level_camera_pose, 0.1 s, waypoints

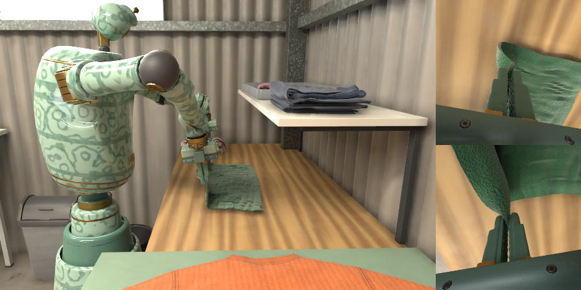R -42 361 1018, 16 98 6, 99 -16 1, 5. L -42 363 1514, 16 98 8, 99 -16 1, 5. Base. Camera 1229, 0 23 97, 100 0 0
R490590505516598506599484501005 L489591628516598508599484501005 B500500500

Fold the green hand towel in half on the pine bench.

R498589504516599506599484501000 L498590628515598509599485501000 B499499500
